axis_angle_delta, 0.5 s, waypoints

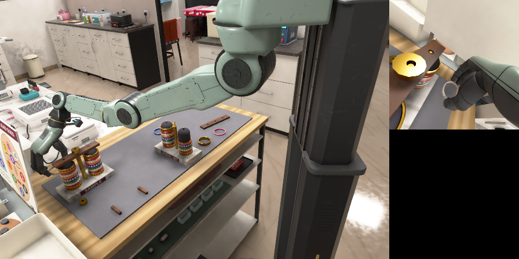R 794 -157 81, 0 1 -100, 59 81 1, 54, tips 20 15 149, 27 88 150, 5 88 150, -16 81 145. Base. Camera 120 630 723, 12 -85 -51, -99 -10 -7

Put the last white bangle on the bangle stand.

position: 0.0 0.0 12.9; gripper: 3.9; thumb: 0.0 0.4 0.0; index: 0.0 -0.2 0.0; middle: 0.0 -0.2 0.0; ring: 0.0 0.1 0.0
base: 0.0 0.0 0.0
